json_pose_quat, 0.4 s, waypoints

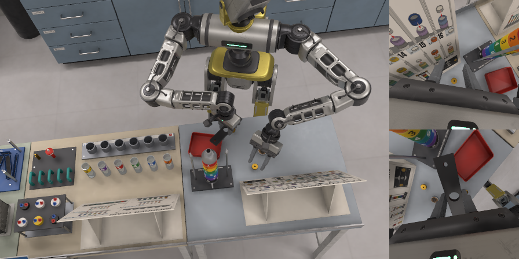R 346 -3 182, 1 0 -100, -52 -86 -1, 35. L 473 141 175, 52 -24 -82, -42 -91 0, 44. Base. Camera 1116 150 1625, -45 -17 -88, -21 97 -8
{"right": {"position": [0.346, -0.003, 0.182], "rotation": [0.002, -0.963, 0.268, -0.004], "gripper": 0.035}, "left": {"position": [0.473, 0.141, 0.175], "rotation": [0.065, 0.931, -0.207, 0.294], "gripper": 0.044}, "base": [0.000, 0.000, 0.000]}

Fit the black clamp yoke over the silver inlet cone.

{"right": {"position": [0.405, -0.034, 0.261], "rotation": [0.000, -0.884, 0.468, -0.001], "gripper": 0.025}, "left": {"position": [0.474, 0.143, 0.170], "rotation": [0.065, 0.931, -0.206, 0.294]}}
